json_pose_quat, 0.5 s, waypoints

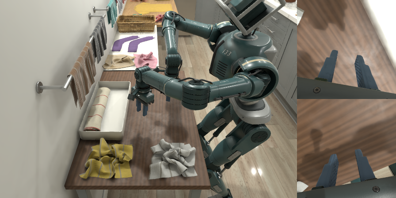R 364 35 118, 5 0 -100, -28 -96 -1, 33. L 503 147 117, 6 0 -100, 68 -74 4, 33. Base. Camera 457 972 819, 1 -80 -61, -100 0 -2
{"right": {"position": [0.364, 0.035, 0.118], "rotation": [0.004, -0.990, 0.139, -0.024], "gripper": 0.033}, "left": {"position": [0.503, 0.147, 0.117], "rotation": [0.009, 0.931, 0.364, 0.030], "gripper": 0.033}, "base": [0.000, 0.000, 0.000]}

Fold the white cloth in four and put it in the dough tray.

{"right": {"position": [0.290, 0.141, 0.093], "rotation": [0.003, -0.987, -0.163, -0.004]}, "left": {"position": [0.447, 0.153, 0.092], "rotation": [-0.009, 0.963, 0.269, 0.004]}}
